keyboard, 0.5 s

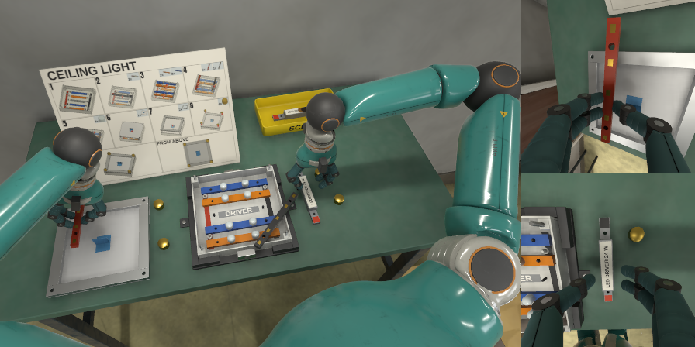R 129 675 464, 1 100 1, 97 -2 24, 35, tips 0 -27 145, 12 26 147, -12 26 146. L -388 657 351, -37 93 -7, 91 38 18, 8, tips 0 13 145, 12 -12 146, -12 -13 145. Base. Camera 738, 1 81 59, 100 -1 0

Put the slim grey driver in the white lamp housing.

R> a2 f12 k1 x8 thumb 0 5 -2 index 0 -4 -2 middle 0 -4 -1 L> x8
